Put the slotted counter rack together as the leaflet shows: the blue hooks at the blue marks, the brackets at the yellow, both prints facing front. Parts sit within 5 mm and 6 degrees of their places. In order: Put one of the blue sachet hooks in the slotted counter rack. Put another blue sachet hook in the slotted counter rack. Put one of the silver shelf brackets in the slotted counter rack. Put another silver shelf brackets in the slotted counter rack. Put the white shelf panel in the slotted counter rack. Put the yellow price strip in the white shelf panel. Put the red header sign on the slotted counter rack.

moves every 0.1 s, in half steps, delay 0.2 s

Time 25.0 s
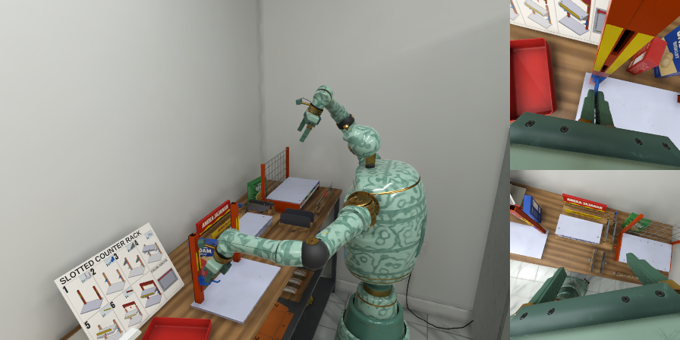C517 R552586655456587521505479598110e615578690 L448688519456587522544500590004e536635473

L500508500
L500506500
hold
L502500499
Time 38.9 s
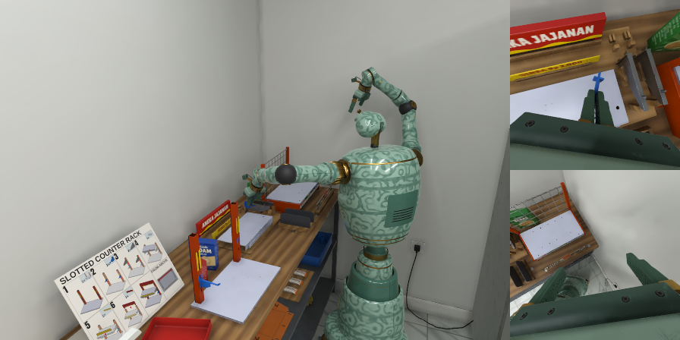C517 R645571756481587545568479570110e712569732 L486685677470587538578500562004e529615593

B484502573
B485503573
B485503570
B486503564
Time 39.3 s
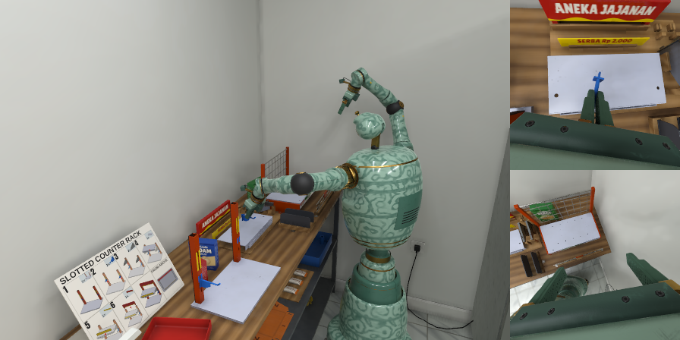C517 R625571746472587540553479582110e695569736 L485685637463587531564500577004e544615563

B488502556
B491502545
B493502532
B496501517
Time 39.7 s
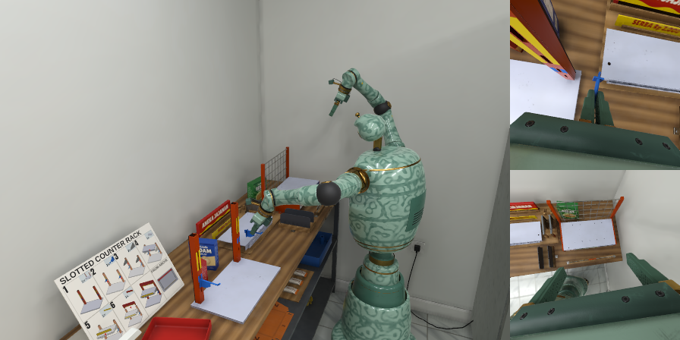C517 R607571733465587534536479591110e678569736 L491685598458587524548500588004e564615538

hold
hold
hold
hold
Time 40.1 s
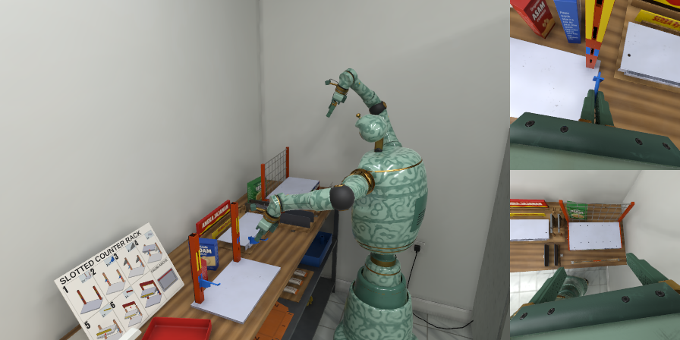C517 R602571728463587532530479593110e673569736 L495685586456587521543500590004e571615530

hold
L497502492
L493504486
L483506481500502500500
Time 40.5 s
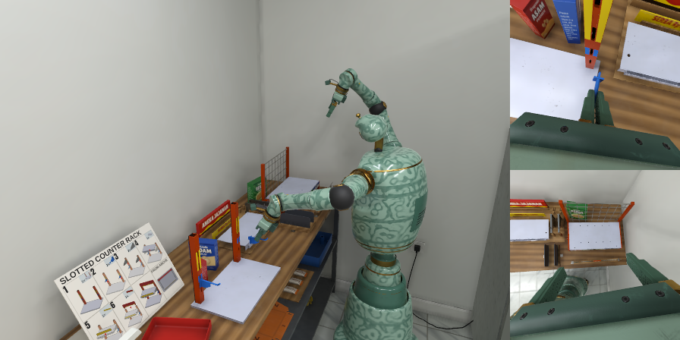C517 R602571728463587532530479593110e673569736 L495685587456587521543500590004e571615530

L473508478
L474508488
L478506499
L485502505
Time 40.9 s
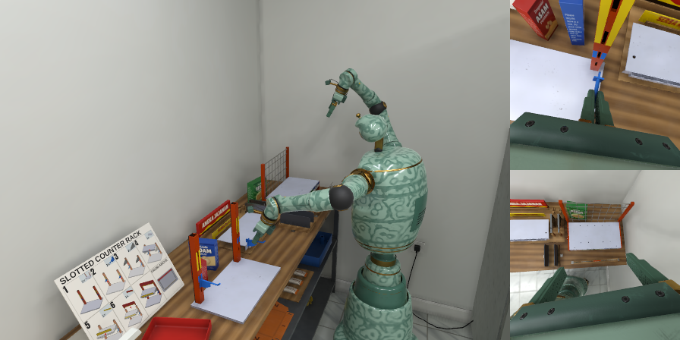C517 R602571728463587532530479593110e673569736 L491687583456587521544500590004e570615531

L489500506
L494498502
L496498501
hold
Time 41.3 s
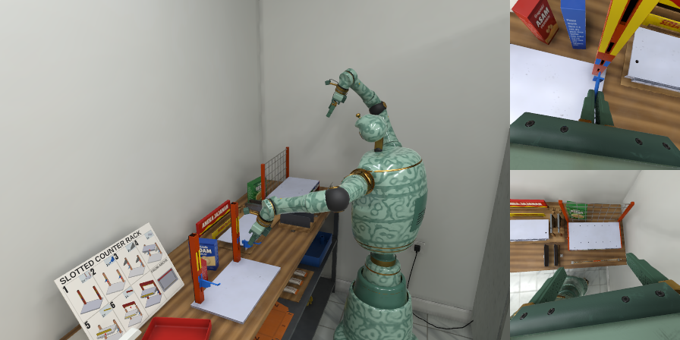C517 R602571728463587532530479593110e673569736 L487688583456587521544500590004e567617532

hold
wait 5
L501500497
hold
hold
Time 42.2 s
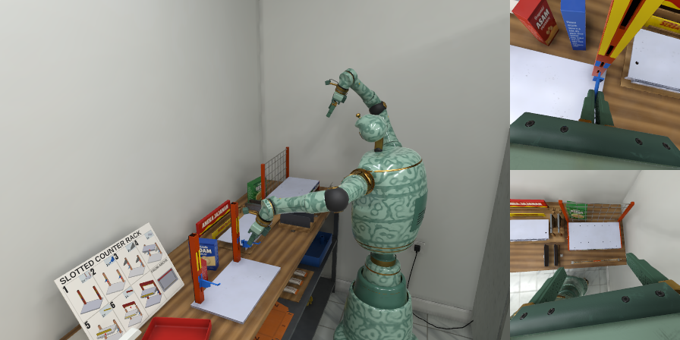C517 R602571728463587532530479593110e673569736 L487688584456587521544500590004e567618532

hold
L498498501
L495498504500502500500
L494496506
L494496506
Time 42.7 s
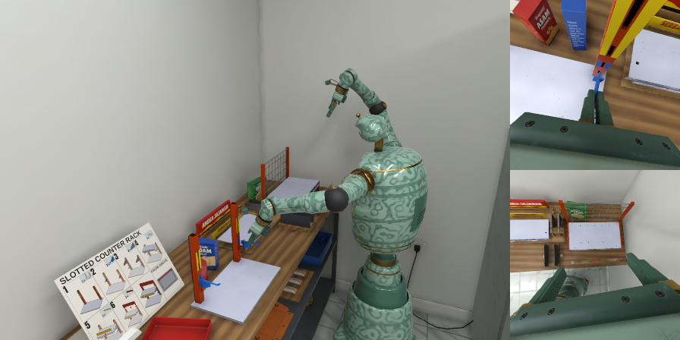C517 R602571728463587532530479593110e673569736 L486688583456587521544500590004e567618532

L493498505501500502500
L491498503
L491498503
L493498505
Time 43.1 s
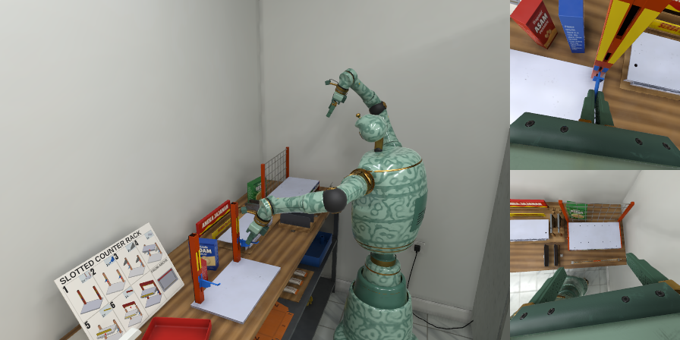C517 R602571728463587532530479593110e673569736 L485688585456587522544500590004e565618533

L494498506
L491498505
L487500507
L498500501500500500500
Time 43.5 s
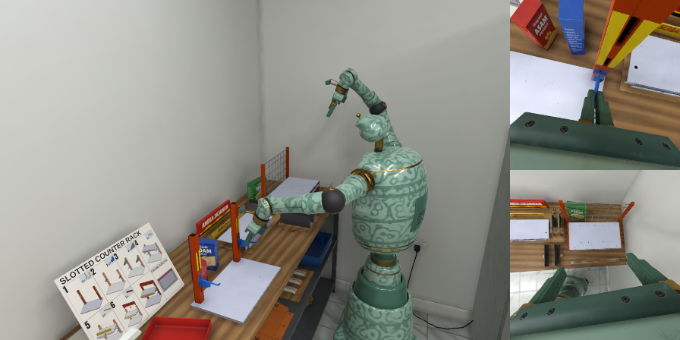C517 R603571728463587532530479593110e673569736 L483687585456587521544500590004e564619533

L500500500
hold
hold
hold
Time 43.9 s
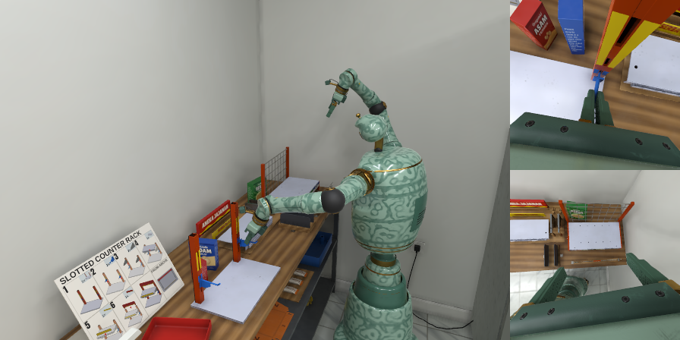C517 R602571728463587532530479593110e673569736 L483688585457588521544500590004e564619534

hold
L506500498
L513500495
L515498495
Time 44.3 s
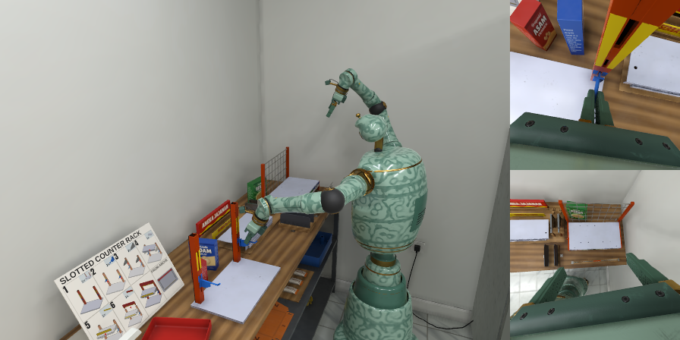C517 R602571728463587532530479593110e673569736 L483688586457588522545500590004e563619534

L511498496
hold
L502500499
hold
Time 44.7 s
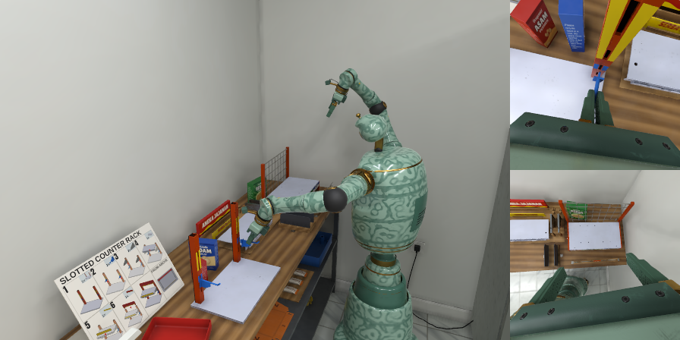C517 R602571728463587532530479593110e673569736 L486688584457587521544500590004e565618533

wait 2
L499498503
L495496504501500502500
L493496505
L493498505501498502500
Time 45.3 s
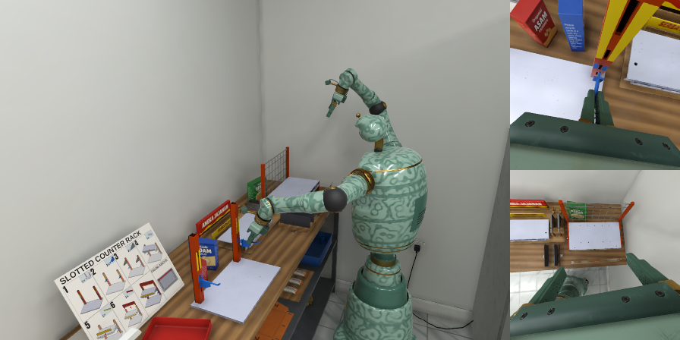C517 R602571728463587532530479593110e673569736 L485688585457587522544500590004e565618533

L491498505
L491498505
L493500505
L489500506
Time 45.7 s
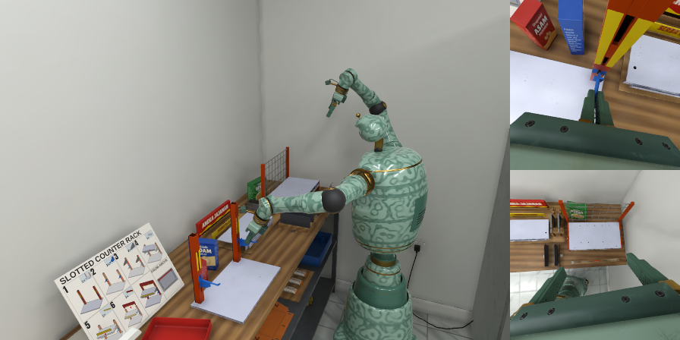C517 R602571728463587532530479593110e673569736 L484687586456587521544500590004e564619533

L487502507
L502502499
hold
hold
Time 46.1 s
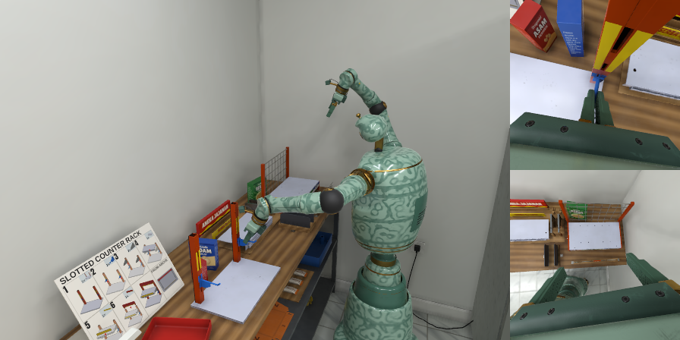C517 R602571728463587532530479593110e673569736 L482688587456587521543500590004e563620534

L502498499499500498500
L501500502
hold
hold
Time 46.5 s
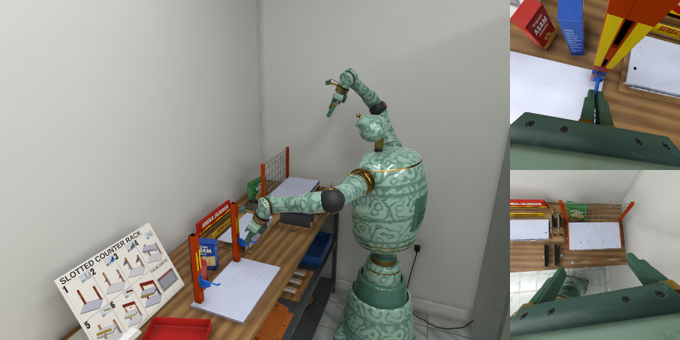C517 R602571728463587532530479593110e673569736 L483687586456587521543500590004e563619534

L500498500
L499498503
hold
L499498503
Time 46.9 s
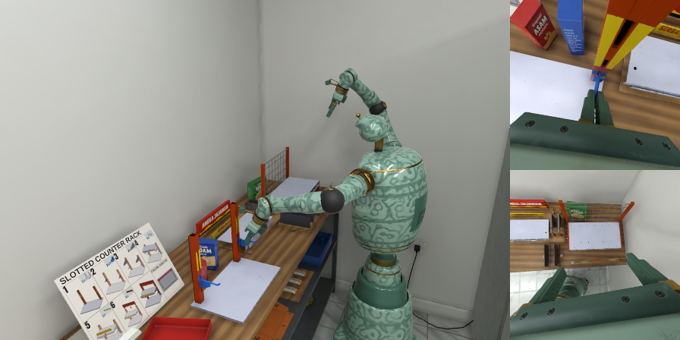C517 R602571728463587532530479593110e673569736 L483687586456587521543500590004e563619534

L497498503
hold
L499500503
L499500503
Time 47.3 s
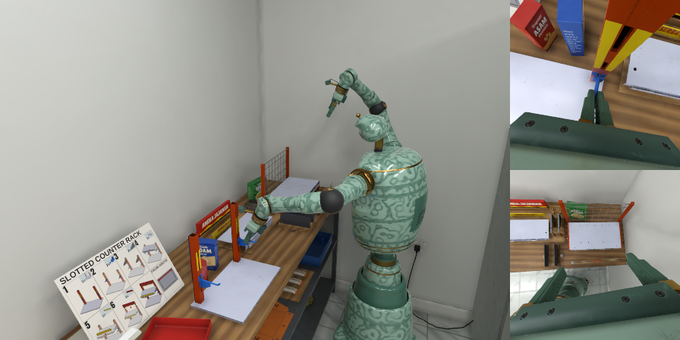C517 R602571728463587532530479593110e673569736 L482687586456587521543500590004e563620534

L497500503
hold
hold
L501498502
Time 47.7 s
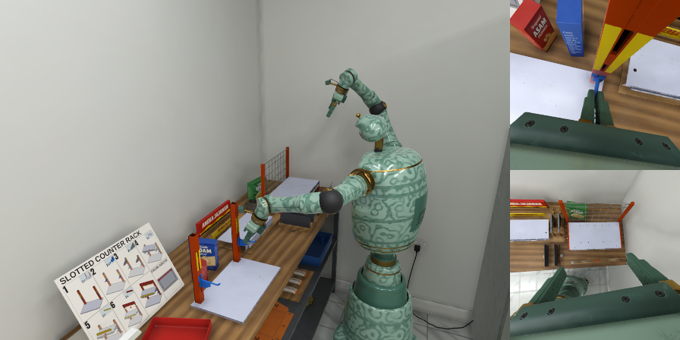C517 R602571728463587532530479593110e673569736 L482688587456587521543500590004e562620534

L499498503
L497498503
hold
L499498503
hold
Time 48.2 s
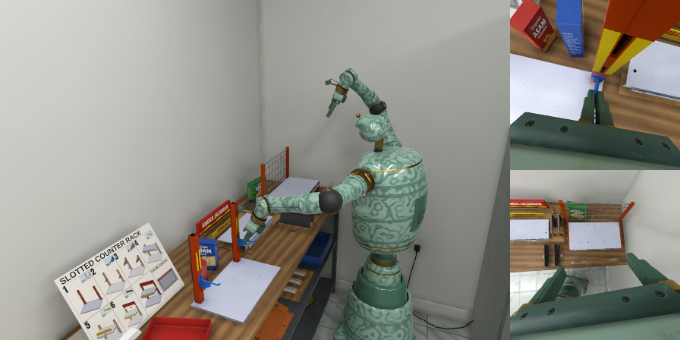C517 R602571728463587532530479593110e673569736 L481687587456587521543500590004e562620535

L497498503
hold
L499500503
L496500501
L496498501
L497496503
hold
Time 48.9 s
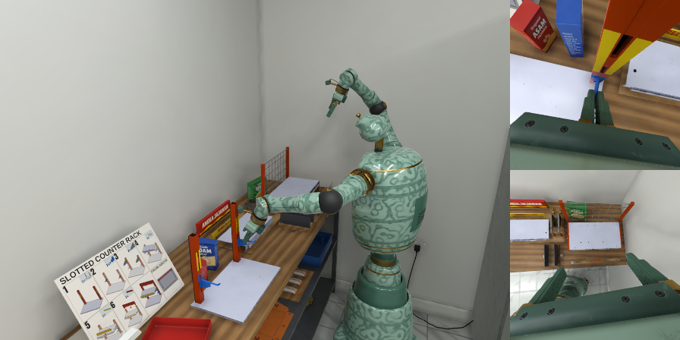C517 R603571728463587532530479593110e673569736 L481687587456588521544500590004e562620535

L499498504
hold
L498500507
hold
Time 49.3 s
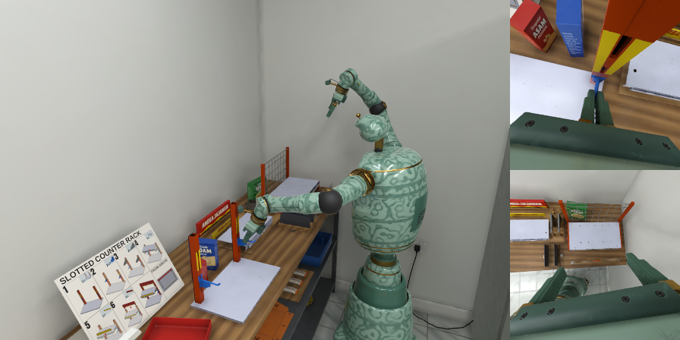C517 R602571728463587532530479593110e673569736 L481687587456588520543500590004e561620535

L499502504
hold
L497504503
hold
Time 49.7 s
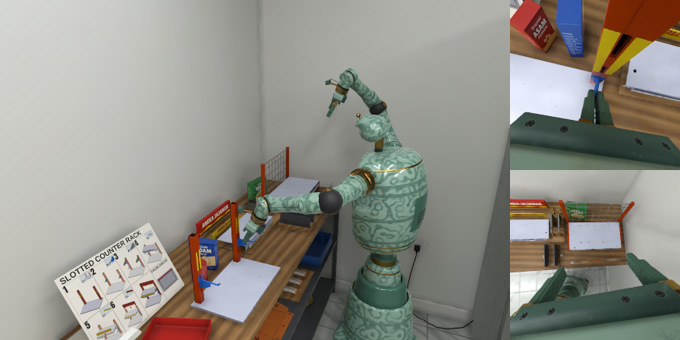C517 R602571728463587532530479593110e673569736 L481687587456587521543500590004e562620535

L496502501
hold
L496500499
L496498499
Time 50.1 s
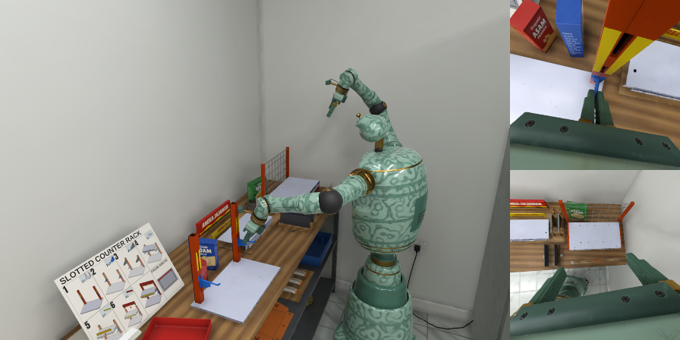C517 R603571728463587532530479593110e673569736 L481688587456587521544500590004e562620535

L496496499
hold
L496494499
L496492499
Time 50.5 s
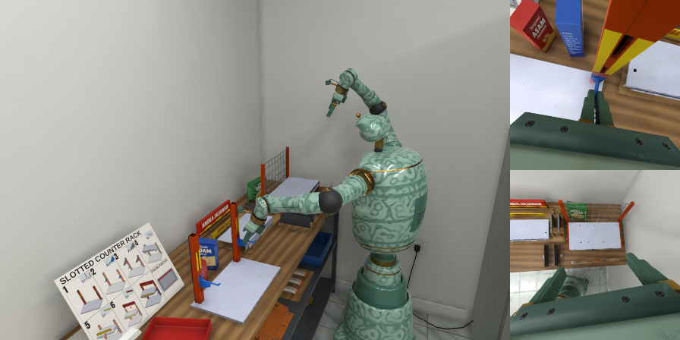C517 R603571728463587532530479593110e673569736 L481688587457588521544500590004e561620535

L496492501
L498496505
L499500504
L500500506
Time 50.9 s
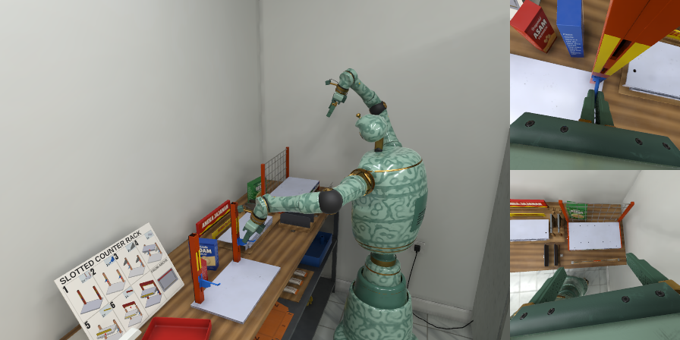C517 R602571728463587532530479593110e673569736 L481687587457588521544500590004e562620535

L500502506
L500504506
L501506508
L501508508
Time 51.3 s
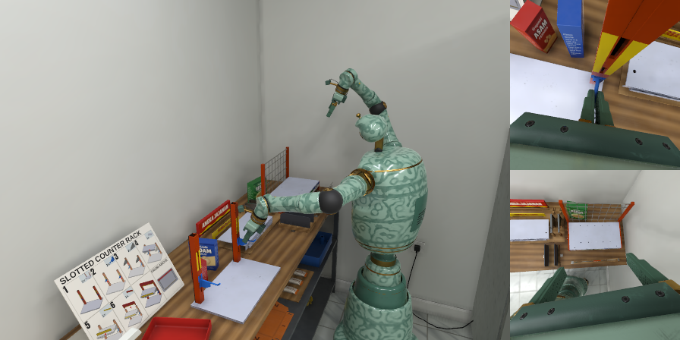C517 R602571728463587532530479593110e673569736 L481687587456587521543500590004e562620535

L501508510
hold
L501504508
L498504505500504500500
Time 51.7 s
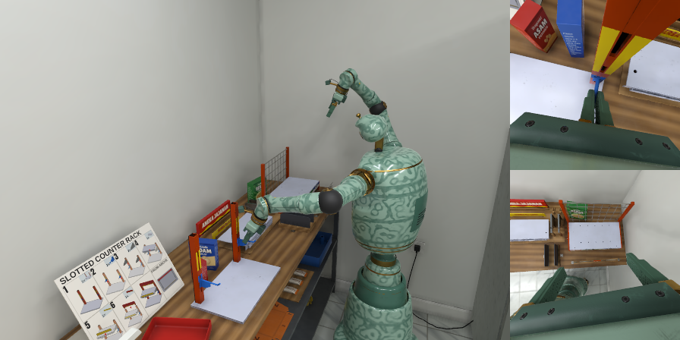C517 R602571728463587532530479593110e673569736 L481688587455587520542501591004e562620535

L497502503498504501500
L496500501498502501500
L496498501498500501500
L496498499498500501500
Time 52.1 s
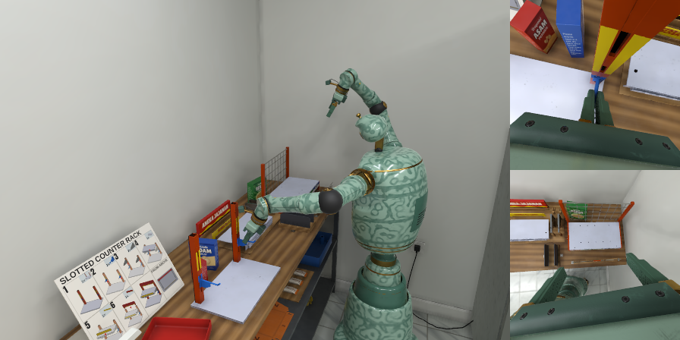C517 R603571728463587532530479593110e673569736 L481688587455587520543502590004e561620535

hold
L496498499
hold
L496500499
hold
L495502498
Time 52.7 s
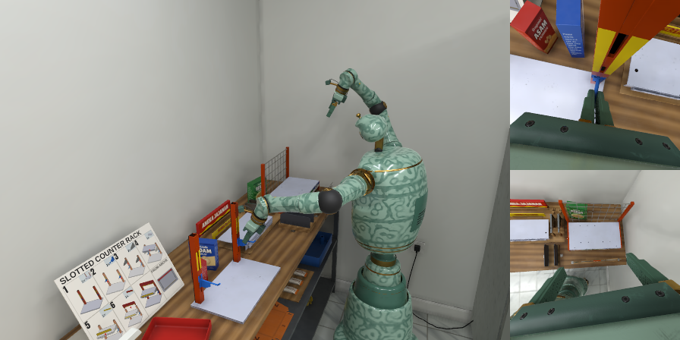C517 R603571728463587532530479593110e673569736 L481688587456588519544503590004e561620535

L494502496
L494502494
hold
L494500496
L494500494
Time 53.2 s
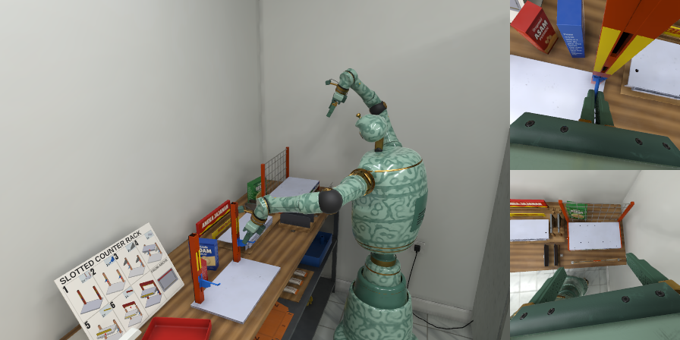C517 R603571728463587532530479593110e673569736 L481688586455587519544503590004e561620535

L493500492
L493498492
L492496490
L492496488
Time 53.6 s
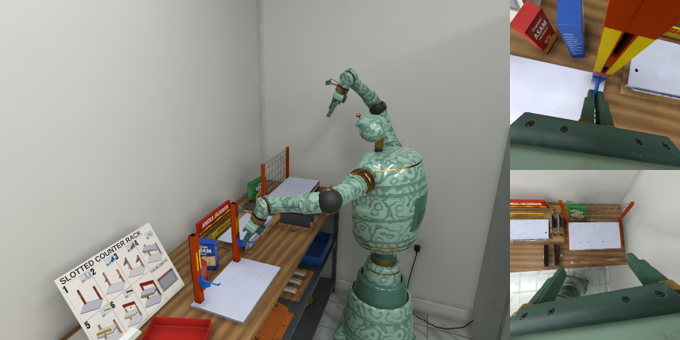C517 R603571728463587532530479593110e673569736 L481688586456587520545502590004e561620535

L490494489
L493494492499498503500
L494496496501500502500
L499498498503500501500
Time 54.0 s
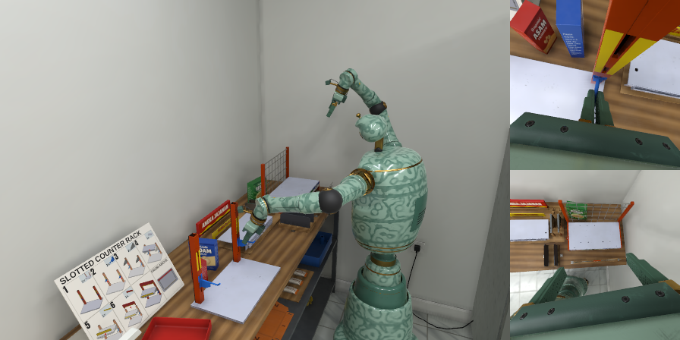C517 R603571728463587532530479593110e673569736 L481688586457588520545502589004e561620535

L504500499504498499500
L506500500506498498500
L503500501
L499500503504500499500
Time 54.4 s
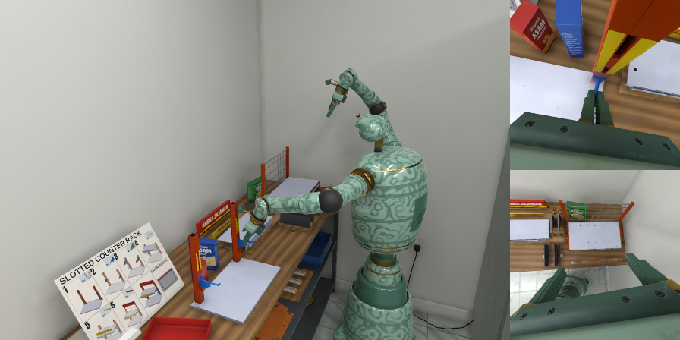C517 R602571728463587532530479593110e673569736 L481688586457588522546500589004e562620535

hold
L499498503
L498498501
L496498501
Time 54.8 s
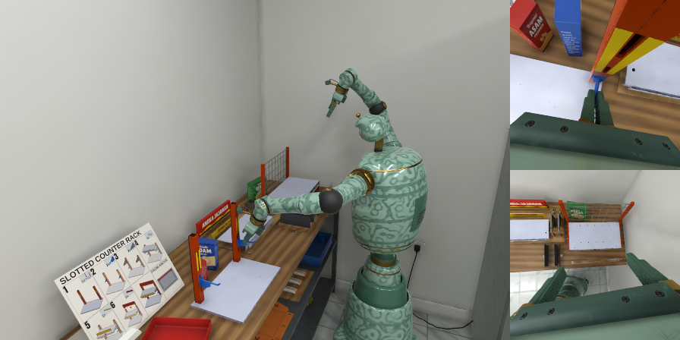C517 R602571728463587532530479593110e673569736 L481688587458588525545497589004e562620535

hold
hold
L499498503502500499500
hold
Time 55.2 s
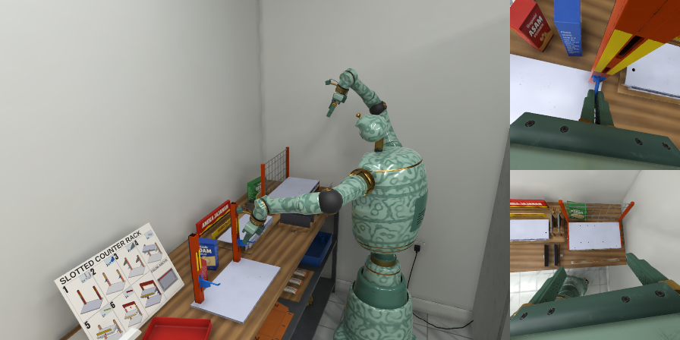C517 R603571728463587532530479593110e673569736 L481688587459588524545497589004e562620535

L496498501
L496496501
L497494503
L498494505
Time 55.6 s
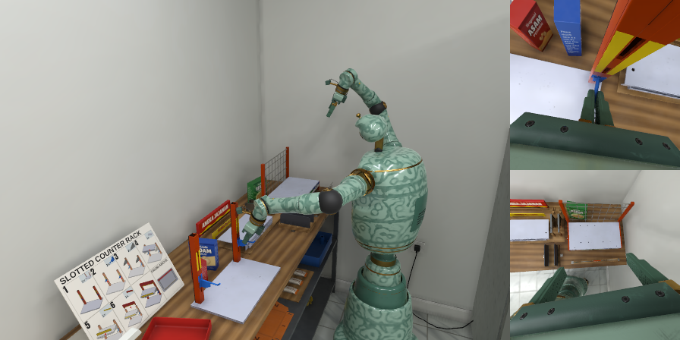C517 R603571728463587532530479593110e673569736 L481688587459588525545496589004e561620535

hold
L498496505
L500494506
L501494508
L500496511
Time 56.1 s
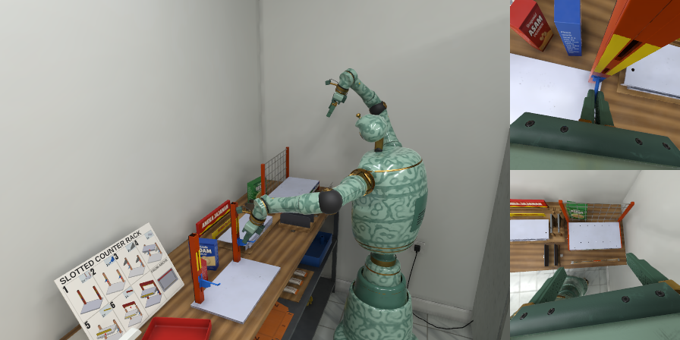C517 R602571728463587532530479593110e673569736 L481687587459588524545496589004e561620535

L501496510
L503498514
L503498516
L503498516
